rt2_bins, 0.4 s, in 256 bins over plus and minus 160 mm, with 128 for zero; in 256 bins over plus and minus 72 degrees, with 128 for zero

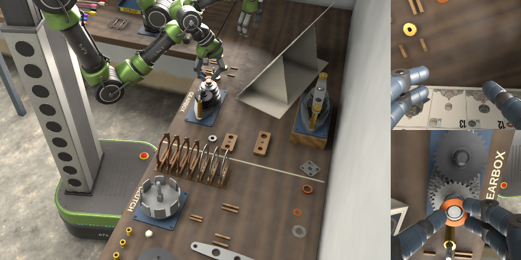R 487 -46 947, -2 -1 -100, -100 2 2, 17, tips 0 -18 145, 12 16 147, -12 16 147. L 633 219 980, 0 0 -100, 58 82 0, 57, tips 0 38 146, 12 -37 146, -12 -37 146. Base. Camera 548 -1189 1863, -7 69 -72, 100 9 -1

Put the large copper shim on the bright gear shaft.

0 128 128 119 128 128 128 250 128 128 128 128 128 128 128 128 128 128 128 128 128 128 128 139 128 128 128 128 128 128 128 128 128 128 128 128
